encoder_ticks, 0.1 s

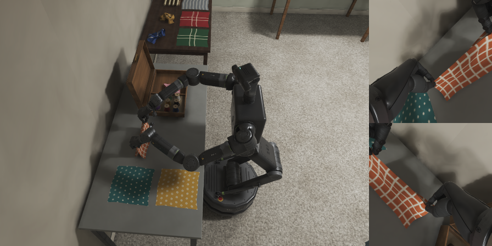R joints 88 18 -96 61 64 -51 45, 678 -78 910, 3 0 -100, 98 17 3, 0, tips 14 38 125, 17 50 125, 6 45 63, -10 43 56, -22 42 51. L joints 67 18 -50 62 40 -66 20, 684 134 911, 3 -1 -100, -98 21 -3, 0, tips 15 -41 125, 17 -53 126, 7 -45 63, -10 -43 56, -22 -42 51. Torso joints 294. Base. Camera 285 1045 2336, 6 -62 -78, -100 -7 -2
3052,2248,953,2741,2775,1467,2556,0,14,38,125,17,50,125,6,45,63,-10,43,56,-22,42,51,2806,2251,1484,2749,2506,1294,2271,0,15,-41,125,17,-53,126,7,-45,63,-10,-43,56,-22,-42,51,294,0,0,2048

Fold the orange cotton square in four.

3070,2270,957,2794,2757,1446,2587,0,19,69,111,23,21,110,6,45,63,-10,43,56,-21,41,51,2808,2269,1491,2802,2506,1260,2290,0,19,-71,110,23,-23,110,7,-45,63,-10,-43,55,-21,-42,51,294,0,0,2048
